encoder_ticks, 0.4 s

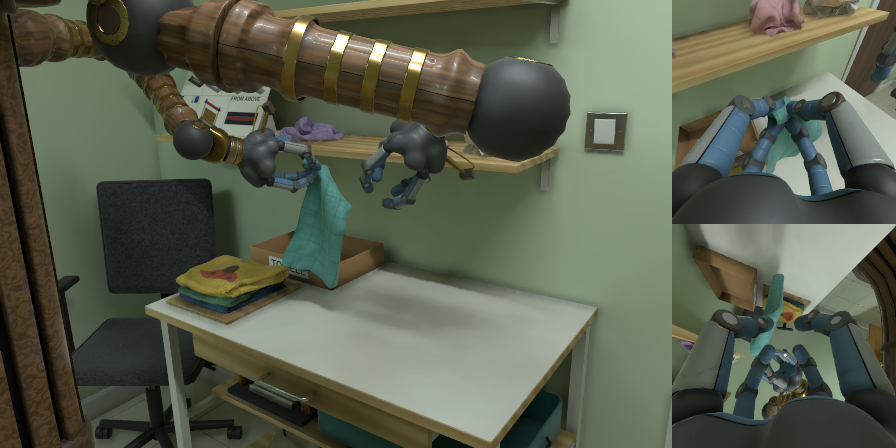R joints 74 76 -93 111 109 -64 -121, 617 -239 356, 7 67 -74, -89 37 25, 48, tips 0 -34 179, 34 0 179, 0 33 179, -34 0 179. L joints 31 95 -127 135 -11 -75 -115, 644 -24 370, 84 -42 -34, -15 -78 60, 9, tips 0 18 174, 12 2 172, -2 -11 172, -10 1 172. Torso joints 452. Base. Camera -358 -874 617, 76 59 -28, 61 -79 -4
2888,2914,993,3316,3283,1315,667,48,0,-34,179,34,0,179,0,33,179,-34,0,179,2398,3124,604,3585,1927,1198,743,9,0,18,174,12,2,172,-2,-11,172,-10,1,172,452,0,0,2048

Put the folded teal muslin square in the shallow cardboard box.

2867,2897,993,3278,3329,1311,733,48,0,-34,179,33,0,179,0,34,179,-35,0,179,2438,3154,586,3582,1863,1323,758,0,0,4,166,-9,0,159,0,8,159,8,0,159,452,0,0,2048
